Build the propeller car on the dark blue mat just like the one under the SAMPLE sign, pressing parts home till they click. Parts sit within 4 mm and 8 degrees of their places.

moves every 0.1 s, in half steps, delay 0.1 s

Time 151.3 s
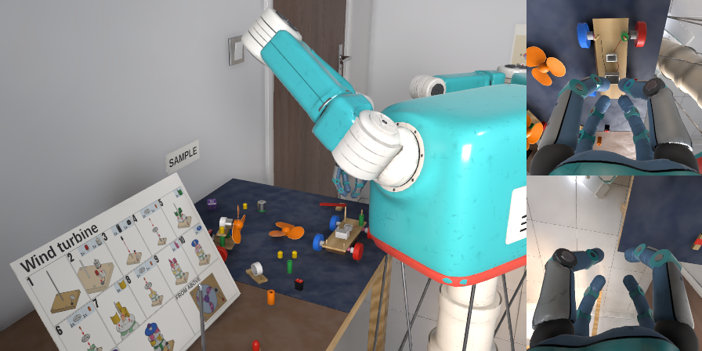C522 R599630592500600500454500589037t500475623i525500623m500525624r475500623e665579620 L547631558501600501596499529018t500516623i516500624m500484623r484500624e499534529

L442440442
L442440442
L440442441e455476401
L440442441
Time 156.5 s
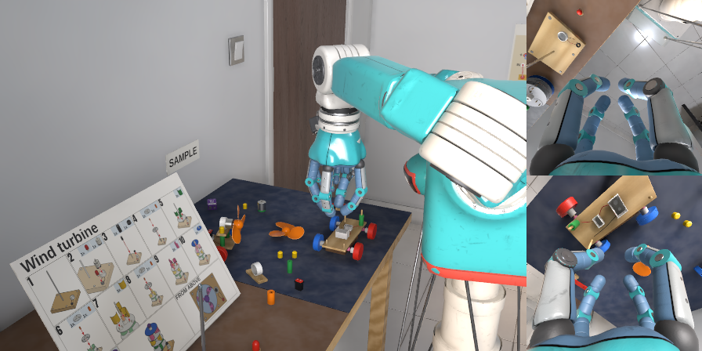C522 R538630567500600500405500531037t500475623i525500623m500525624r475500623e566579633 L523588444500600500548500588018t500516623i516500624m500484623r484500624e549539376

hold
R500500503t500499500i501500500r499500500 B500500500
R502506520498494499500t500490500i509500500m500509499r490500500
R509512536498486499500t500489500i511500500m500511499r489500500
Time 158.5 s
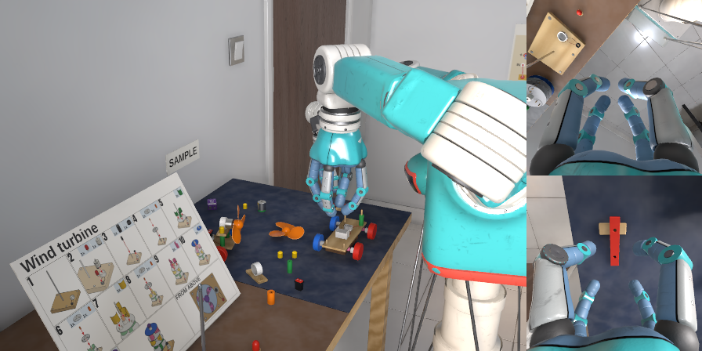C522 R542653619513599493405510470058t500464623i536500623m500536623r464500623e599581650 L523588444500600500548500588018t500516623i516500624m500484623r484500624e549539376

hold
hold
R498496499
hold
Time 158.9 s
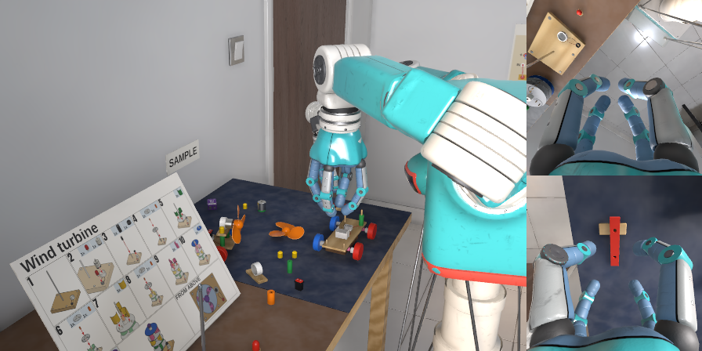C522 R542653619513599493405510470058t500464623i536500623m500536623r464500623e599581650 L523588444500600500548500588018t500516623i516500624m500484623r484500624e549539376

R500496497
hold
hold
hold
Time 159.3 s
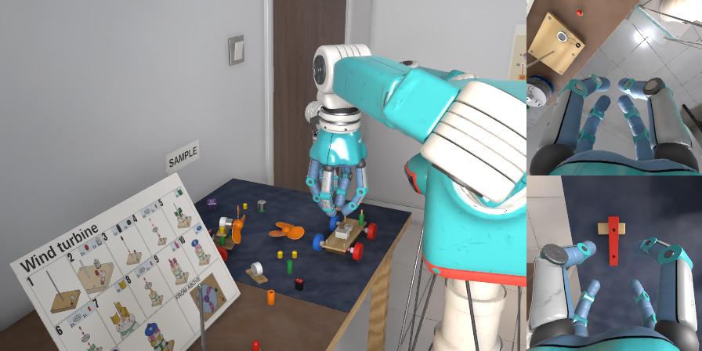C522 R541652619513599493405510470058t500464623i536500623m500536623r464500623e599581650 L523588444500600500548500588018t500516623i516500624m500484623r484500624e549539376

R503516500t500505500i495500500m500496500r504500500
R506534499e494510498
R507540498t500505500m500496500r504500500
R506538499t500505500i495500500m500496500r504500500
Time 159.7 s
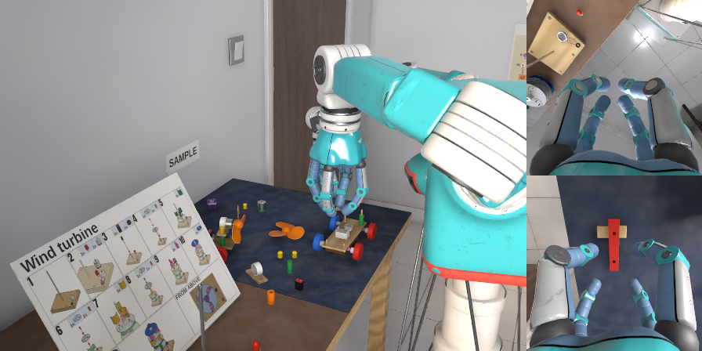C522 R542657619513599493405511470051t500468623i532500623m500533623r467500623e598582649 L523588444500600500548500588018t500516623i516500624m500484623r484500624e549539376

R507536498t500505500i495500500m500496500r504500500
R507532498t500505500m500496500r504500500
R503518497t500505500i495500500m500496500r504500500
R501506498t500505500i495500500m500496500r504500500
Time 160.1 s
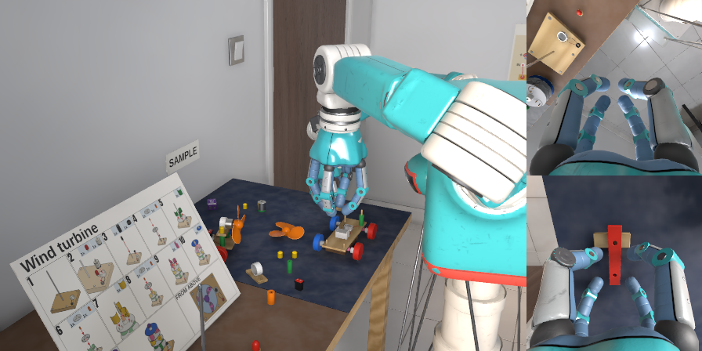C522 R543665618513599493405510470041t500474623i527500623m500528623r471500623e598586649 L523588444500600500548500588018t500516623i516500624m500484623r484500624e549539376

Rm500496500r504500500
Rt500505500i495500500m500496500r504500500
Rt500505500i495500500m500496500r504500500
Rt500505500i495500500m500496500r504500500
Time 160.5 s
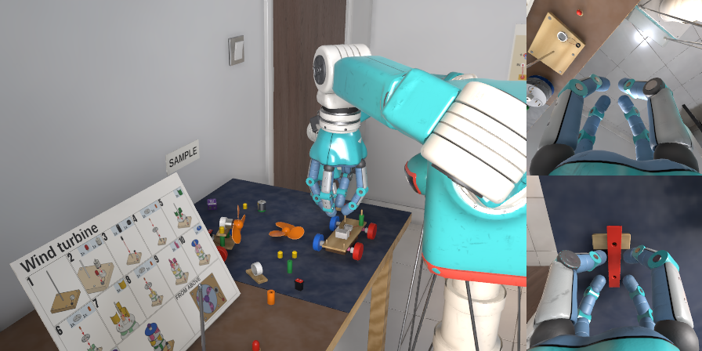C522 R543666618513599493405510470031t500480623i522500623m500524623r476500623e598587649 L523588444500600500548500588018t500516623i516500624m500484623r484500624e549539376

Rt500505500i495500500m500496500r504500500
Rt500505500i495500500m500496500r504500500
Rt500499500i500500499m500496500r504500500
Ri501500499m500495500r504500500
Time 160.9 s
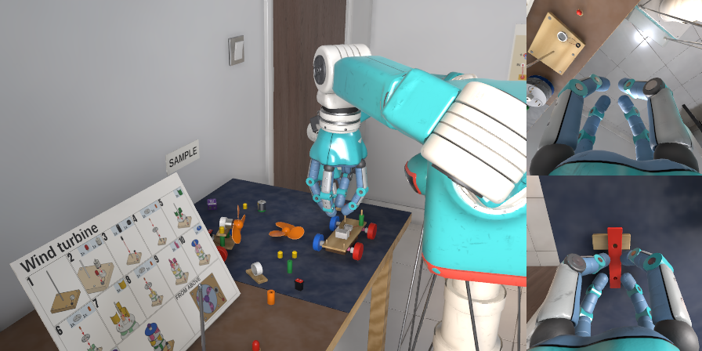C522 R543666618513599493405510470022t500484624i518500624m500520623r480500623e598587649 L523588444500600500548500588018t500516623i516500624m500484623r484500624e549539376

Rt500499499m500501500r504500500
Rm500501500r504500500
Rt500503499i497500499m500496499r503500499
Rt500506498i492500497m500490496r507500496
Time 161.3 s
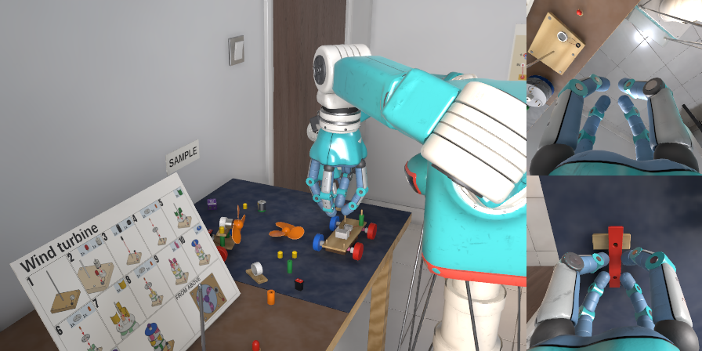C522 R543665618513599493405510470023t500483623i520500623m500519623r483500623e598587649 L523588444500600500548500588018t500516623i516500624m500484623r484500624e549539376

Rt500507497i490500496m500488495r508500495
Rm500490496r508500496
Rt500504499i495500499m500494498r505500498
Rt500503499
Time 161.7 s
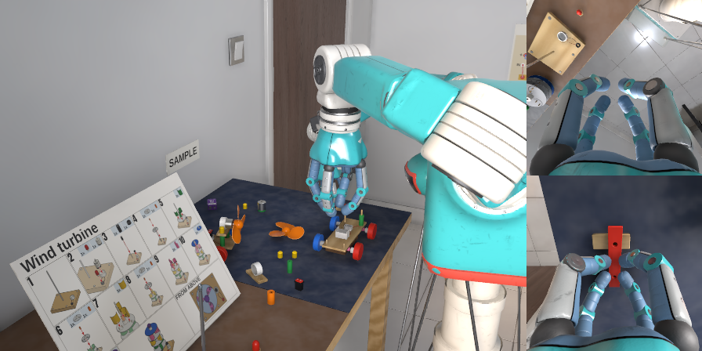C522 R543665618513599493405510470016t500486622i516500622m500515622r485500622e598587649 L523588444500600500548500588018t500516623i516500624m500484623r484500624e549539376

Ri495500498
Rm500493497
hold
Rt500504498i494500497m500492496r507500497
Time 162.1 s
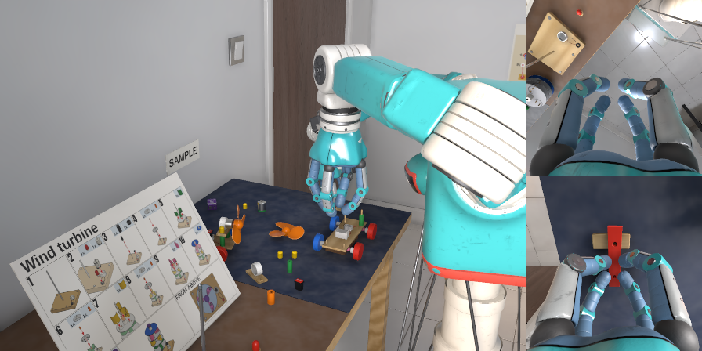C522 R543665618513599493405510470016t500486622i516500622m500515622r485500622e598587649 L523588444500600500548500588018t500516623i516500624m500484623r484500624e549539376

R502496501
R501476498
R498452493
R486438470500498503500
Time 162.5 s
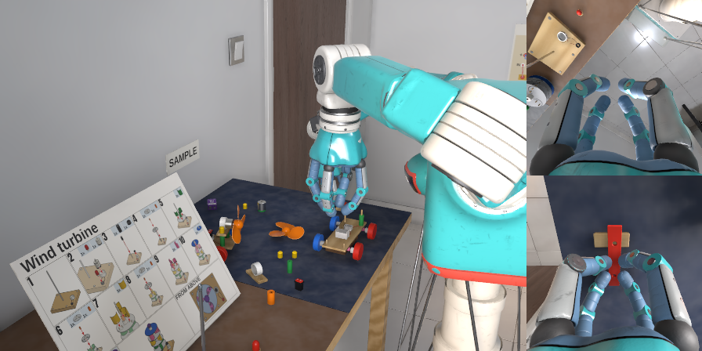C522 R543662618513599493405510471015t500487622i516500622m500515622r485500622e598586649 L523588444500600500548500588018t500516623i516500624m500484623r484500624e549539376

R476436447
R469440431502500504500
R466444425
R467452421502500504500
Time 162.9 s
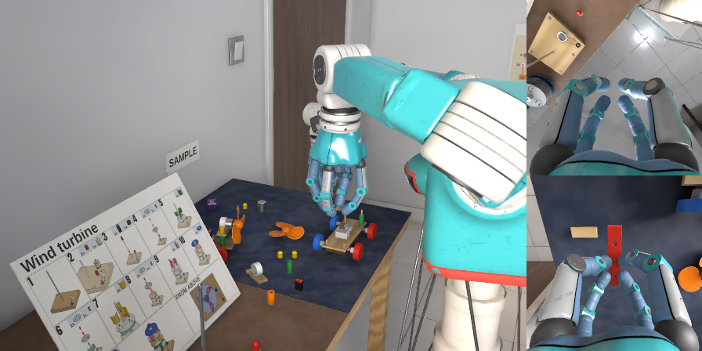C522 R537649606510599494405508470015t500487622i516500622m500515622r485500622e593583648 L523588444500600500548500588018t500516623i516500624m500484623r484500624e549539376

R470462416503500505500
R478478410503500505500
R485490405502500504500e432512460
R493496401502500504500e433514455
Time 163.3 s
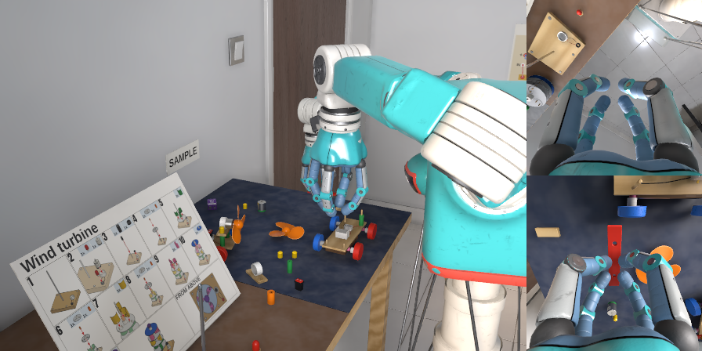C522 R531643588507600496405506470015t500487622i516500622m500515622r485500622e580584642 L523588444500600500548500588018t500516623i516500624m500484623r484500624e549539376

R500498402503500505500e436514452
R510504402502500504500
R516506405501500506500
R524510408501500506500
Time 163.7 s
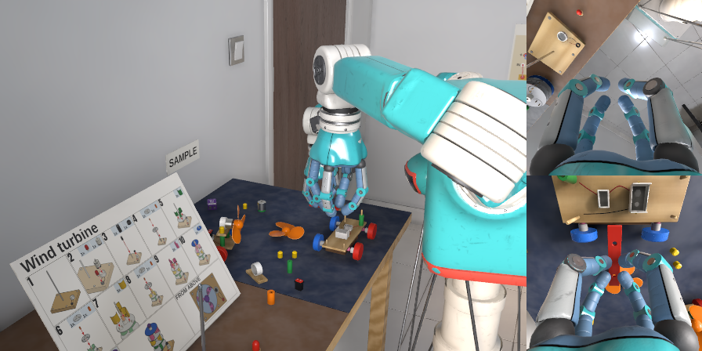C522 R531644567504600498405503470015t500487622i516500622m500515622r485500622e566587632 L523588444500600500548500588018t500516623i516500624m500484623r484500624e549539376

R528510412502500504500
R524510427503500503500
R519506446
R510502472500500503500
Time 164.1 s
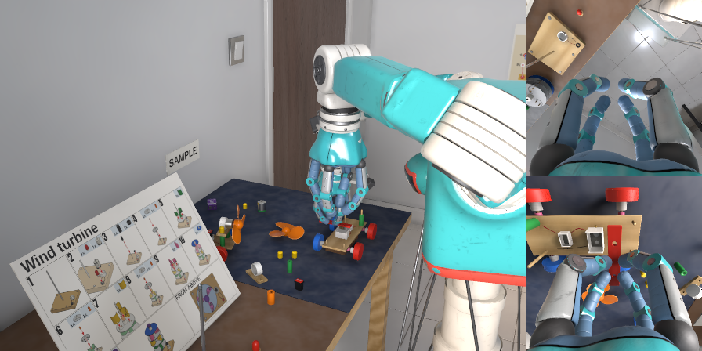C522 R536646549501600500404501470015t500487622i516500622m500515622r485500622e555592620 L523588444500600500548500588018t500516623i516500624m500484623r484500624e549539376

R505500491
hold
hold
hold
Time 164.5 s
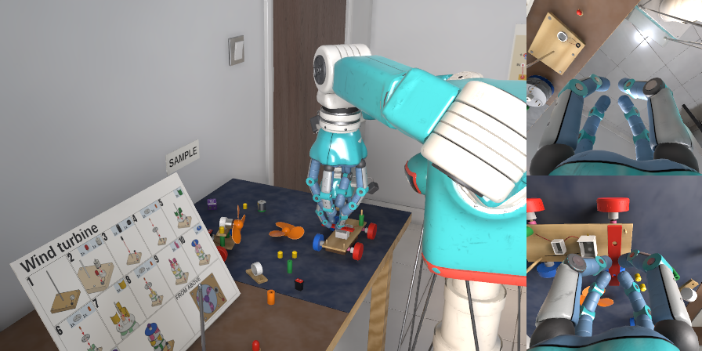C522 R537647547500600500404500470015t500487622i516500622m500515622r485500622e553593617 L523588444500600500548500588018t500516623i516500624m500484623r484500624e549539376

hold
hold
R502498501
hold
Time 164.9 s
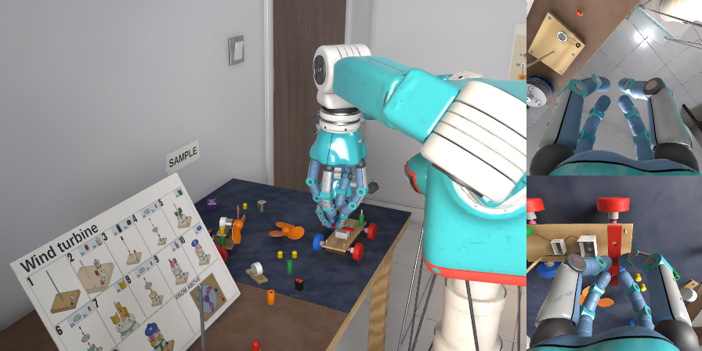C522 R537647547500600500404500470015t500487622i516500622m500515622r485500622e554593617 L523588444500600500548500588018t500516623i516500624m500484623r484500624e549539376

hold
hold
R495512491502498501500
R491524482
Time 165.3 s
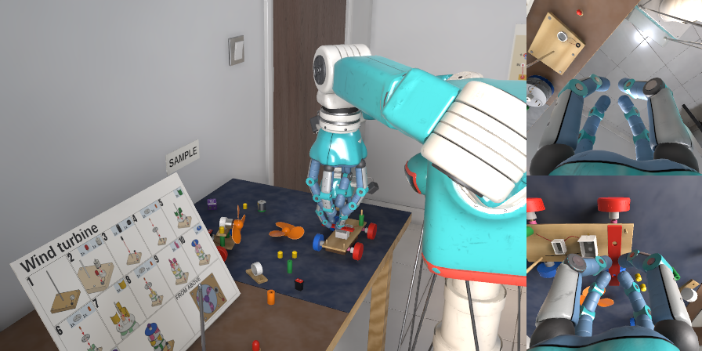C522 R537647547500600500405500470015t500487622i516500622m500515622r485500622e554593617 L523588444500600500548500588018t500516623i516500624m500484623r484500624e549539376

R492528481503498500500
R497524487
R499518494
R501514498
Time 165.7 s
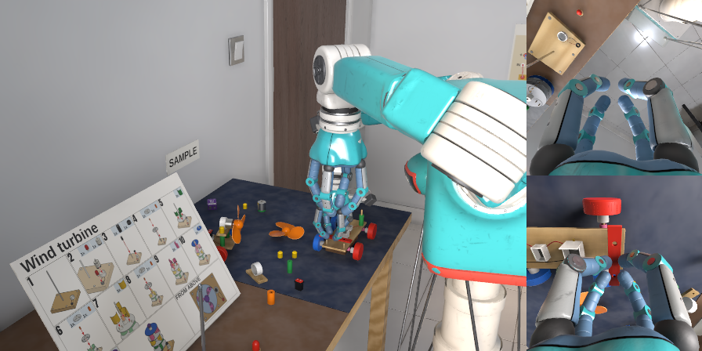C522 R535653544500600502405500469015t500487622i516500622m500515622r485500622e552596613 L523588444500600500548500588018t500516623i516500624m500484623r484500624e549539376

R500516500
R500518500
R501512498
hold
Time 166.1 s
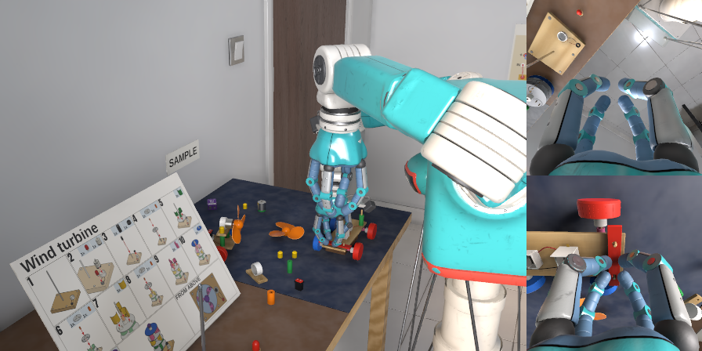C522 R535657544500600502405500469015t500487622i516500622m500515622r485500622e552598613 L523588444500600500548500588018t500516623i516500624m500484623r484500624e549539376

hold
hold
Ri494500497
Rt500499500i498500499m500497498r503500498
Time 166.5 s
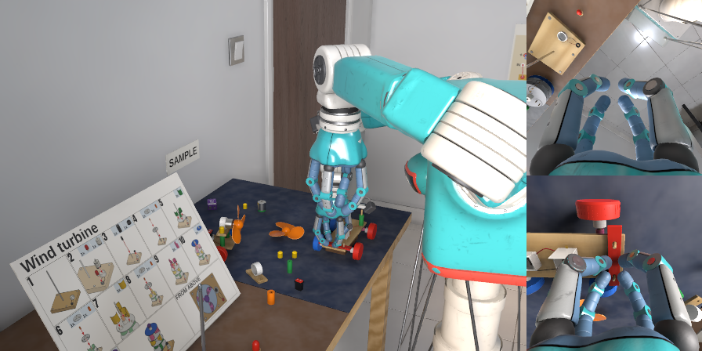C522 R535657544500600502405500469015t500487622i516500622m500515622r485500622e553599613 L523588444500600500548500588018t500516623i516500624m500484623r484500624e549539376

Rt500490501i507500500m500507500r493500500
R502494501t500483502i515500502m500515501r485500501
R502474501t500483502i516500502m500517502r484500502
R500454497m500512501r488500501
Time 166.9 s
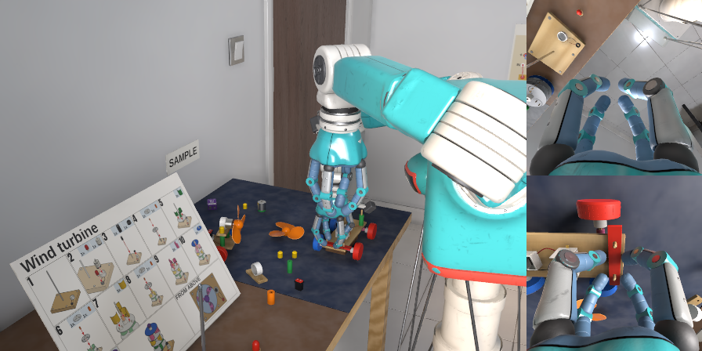C522 R535657544500600502405500469035t500475623i524500623m500523623r476500623e553599613 L523588444500600500548500588018t500516623i516500624m500484623r484500624e549539376

R493448486500508500500
R486454476500520500500
R479466465500528500500
R473480457500532500500
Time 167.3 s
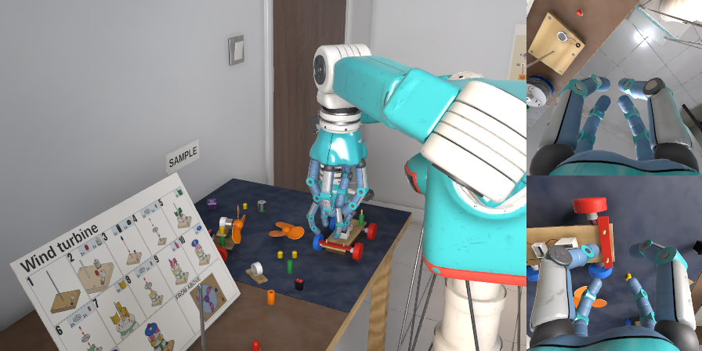C522 R533647540500600501402500478051t500468624i532500623m500532623r468500623e550594611 L523588444500600500548500588018t500516623i516500624m500484623r484500624e549539376

R471488453500536500500
R471492453499536502500
R473494454499536502500
R473498454500536500500
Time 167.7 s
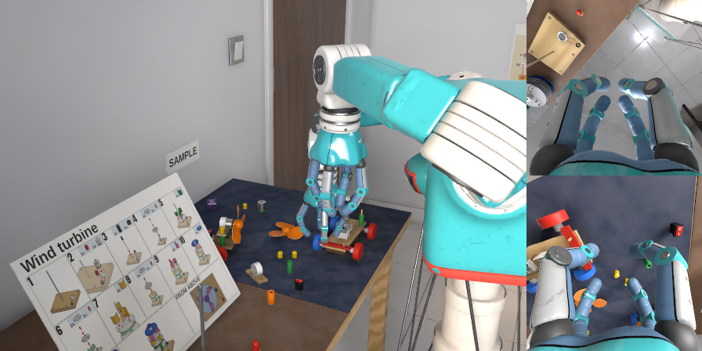C522 R526645530500600501400500504051t500468624i532500623m500532623r468500623e545594601 L523588444500600500548500588018t500516623i516500624m500484623r484500624e549539376

R471500453500536500500
R471500453499536502500
R473504454499534502500
R473512457497534500500
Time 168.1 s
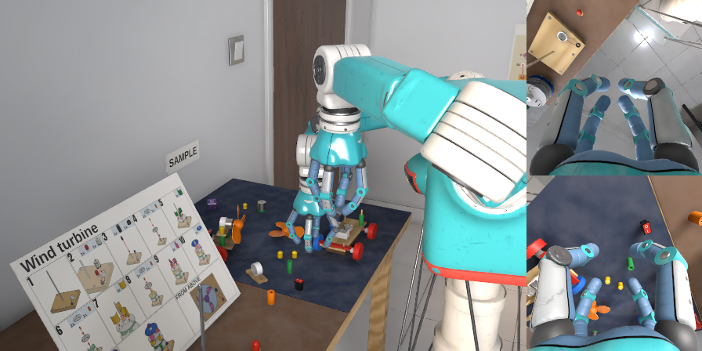C522 R520645520500600501405500531051t500468624i532500623m500532623r468500623e542595590 L523588444500600500548500588018t500516623i516500624m500484623r484500624e549539376

R475516458498534499500
R478516461500532500500e496502455
R483512468499526502500
R487510479499518502500
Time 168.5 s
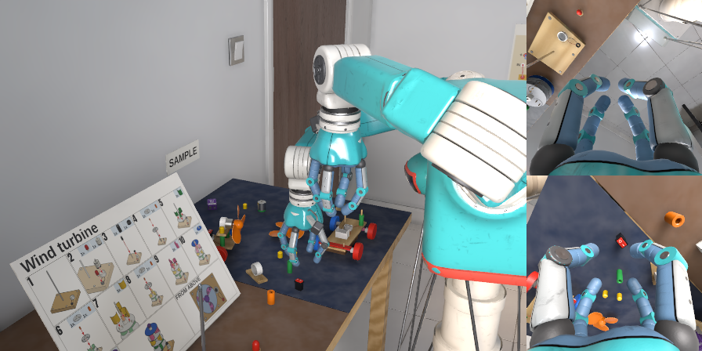C522 R514649512500600500415500553051t500468624i532500623m500532623r468500623e541596579 L523588444500600500548500588018t500516623i516500624m500484623r484500624e549539376

R493504489500510500500
hold
hold
R503498500
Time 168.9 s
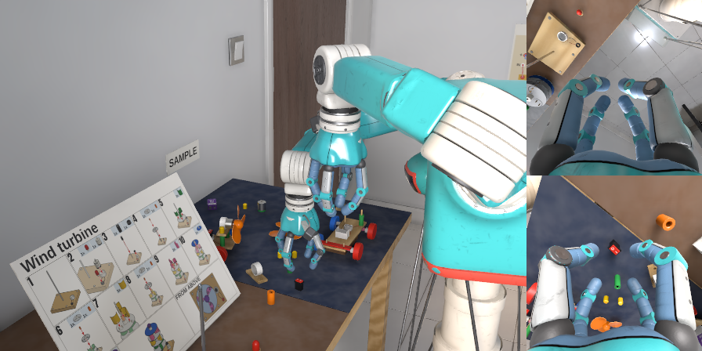C522 R513650510500600500419500559051t500468624i532500623m500532623r468500623e541597576 L523588444500600500548500588018t500516623i516500624m500484623r484500624e549539376

R503502500t500506500i495500500m500496500r504500500
R500516500m500495500r505500500
R500530500499502502500t500507500i494500500m500495500r505500500
R502538501499504502500t500507500i494500500m500495500r505500500
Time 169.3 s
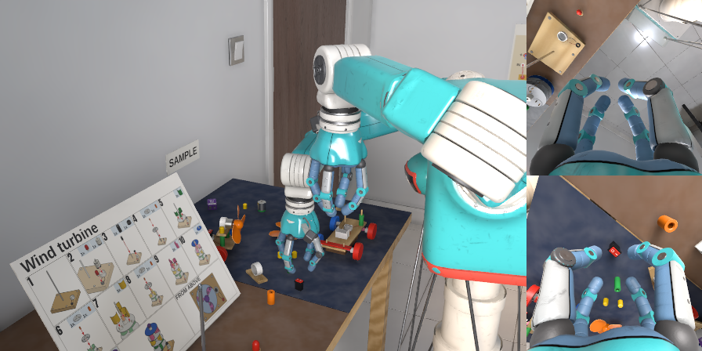C522 R513653510500600500419500559043t500473624i528500623m500529623r471500623e541598576 L523588444500600500548500588018t500516623i516500624m500484623r484500624e549539376

R503538500t500506500i494500500m500495500r505500500
R501538498t500507500i494500500m500495500r505500500
R500532500t500507500i494500500m500495500r505500500
R500518500t500507500i494500500m500495500r505500500
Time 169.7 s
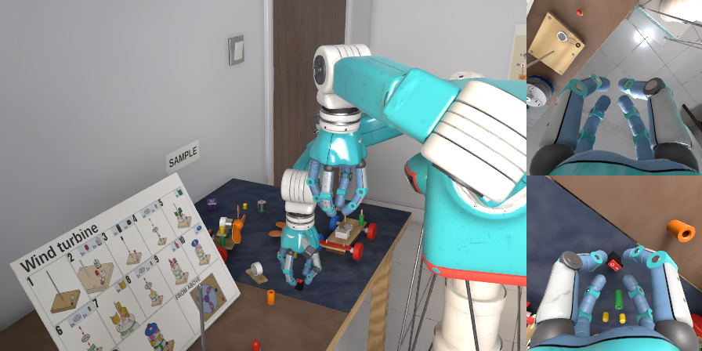C522 R513661510500600499420500560029t500481624i522500624m500523623r476500623e543602575 L523588444500600500548500588018t500516623i516500624m500484623r484500624e549539376

Rt500507500i494500500m500495500r505500500
Rt500507500i494500500m500495500r505500500
Rt500507500i494500500m500495500r505500500
Rt500502499i494500500m500499500r506500500
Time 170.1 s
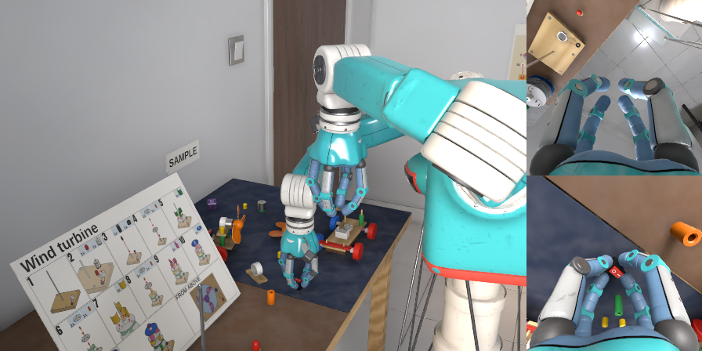C522 R513663510500600499420500560017t500489624i515500624m500519624r482500623e543604575 L523588444500600500548500588018t500516623i516500624m500484623r484500624e549539376

Ri494500499r506500499
R502498501500502500500i493500500r506500500
Ri498500499r505500500
Rt500504498i495500497m500494497r503500498
